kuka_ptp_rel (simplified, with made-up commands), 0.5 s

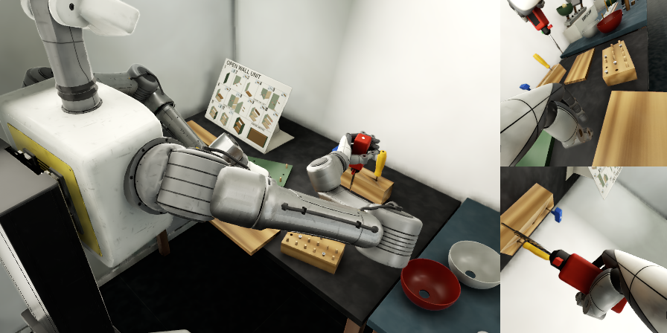R joints 47 55 -77 94 -40 -60 37, 758 -305 1054, 76 -65 -6, 65 75 9, 0, tips 17 38 130, 24 58 133, 5 46 128, -11 53 128. L joints 64 35 -104 100 18 -34 70, 562 -15 822, 0 0 -100, -64 77 0, 5, tips 16 -35 134, 17 -66 135, 7 -47 80, -11 -43 71. Torso joints 822. Base. Camera -236 -617 1736, 62 49 -61, 63 -78 0

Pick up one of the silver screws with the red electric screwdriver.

R: PTP_REL {A1 0.10, A2 -0.29, A3 -0.04, A4 -0.83, A5 0.01, A6 0.51, A7 0.31}
L: PTP_REL {A1 0.15, A2 -0.29, A3 -0.15, A4 -0.69, A5 0.52, A6 0.50, A7 -0.21}
L: GRIP(5.1)
SET_base({forward -100.9, left 41.3, turn_left -5.53})
